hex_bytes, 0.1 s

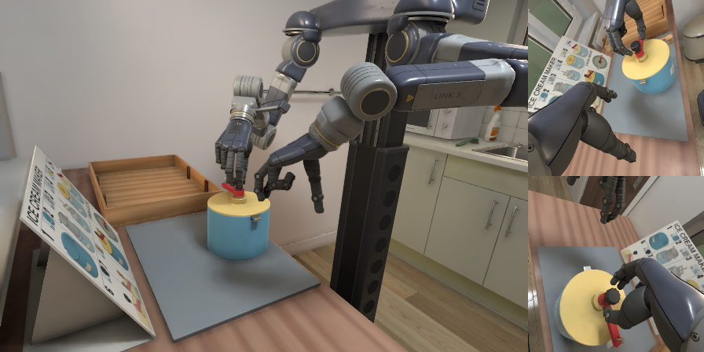R -46 251 743, 2 100 -1, -23 0 -97, 41, tips 14 19 124, 24 75 125, 6 75 125, -10 40 66, -21 39 59. L 62 226 556, 0 100 0, 89 0 -46, 96, tips 15 9 124, 23 -103 125, 6 -103 125, -10 -40 66, -21 -39 59. Base. Camera 445, 2 31 95, 100 -5 0

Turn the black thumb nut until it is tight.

7EF7EF7907E884983A91D8008008008008008008008008008008008008008008008547807EE80C7FA7283268017E17FE7FF80F8028008157FF800800800800800800800800800
